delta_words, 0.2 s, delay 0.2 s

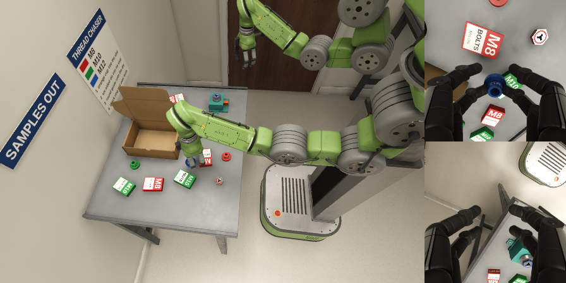R 101 730 880, -1 100 -1, 37 0 -93, 40, tips 18 -28 146, 18 28 146, -18 30 146, -18 -30 147. L -118 763 398, -1 100 -1, 39 -1 -92, 38, tips 18 27 146, 18 -27 146, -18 -17 144, -18 17 144. Camera 1703, -6 85 52, 100 7 0

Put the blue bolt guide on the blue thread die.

R right 50 up 9 away 59 tipright 1 open 1i500500500m500500500r500500500 L right 41 up 19 away 86 tipaway 0 open 1t500500500i500500500m500514494r500486494
